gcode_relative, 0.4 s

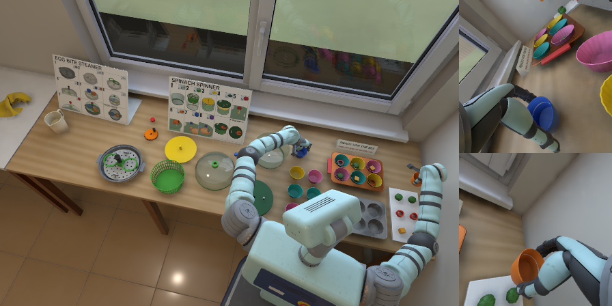R 689 -401 157, 0 0 -100, 87 -49 0, 58, tips 13 5 104, 18 76 105, 3 75 105. L 663 133 38, 0 0 -100, -71 71 0, 79, tips 13 7 104, 18 -84 106, 3 -86 105. Base. Camera -237 154 1354, 47 20 -86, 44 -90 3

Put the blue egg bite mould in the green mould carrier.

T1 G91 G1 X0.0 Y0.0 Z0.0 A0.0 B0.0 C0.0 S43.2
T2 G91 G1 X0.0 Y0.0 Z0.0 A0.0 B0.0 C0.0 S69.0
T2 M100 (thumb) -0.1 -5.0 -0.2
T2 M100 (index) 0.0 2.7 -1.0
T2 M100 (middle) -0.1 5.4 0.2
